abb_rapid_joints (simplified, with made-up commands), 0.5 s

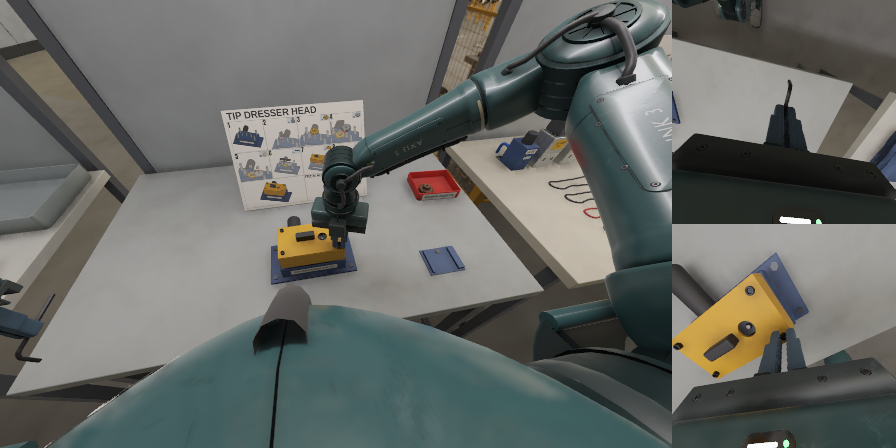R joints 107 21 -125 106 -81 58 98, 409 -75 962, 0 0 -100, -34 -94 0, 9. L joints 90 103 -89 129 -89 91 -154, 276 422 1048, 0 0 -100, 0 100 0, 4. Torso joints 475. Base. Head -10 50. Camera 105 -13 1399, 63 -11 -77, -17 -99 0
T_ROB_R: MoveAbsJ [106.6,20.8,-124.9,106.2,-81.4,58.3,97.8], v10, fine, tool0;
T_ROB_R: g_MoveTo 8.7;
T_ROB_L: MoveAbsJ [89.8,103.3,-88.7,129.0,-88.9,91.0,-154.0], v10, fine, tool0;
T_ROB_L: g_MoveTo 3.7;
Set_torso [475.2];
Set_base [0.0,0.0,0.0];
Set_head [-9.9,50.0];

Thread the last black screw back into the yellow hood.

T_ROB_R: MoveAbsJ [110.1,18.2,-129.4,105.9,-77.5,54.1,164.3], v40, fine, tool0;
T_ROB_R: g_MoveTo 0.3;
T_ROB_L: MoveAbsJ [90.0,103.2,-88.4,129.0,-88.7,91.3,-154.0], v10, fine, tool0;
T_ROB_L: g_MoveTo 0.2;
Set_torso [473.8];
Set_base [0.1,0.1,0.0];
Set_head [-10.0,50.0];
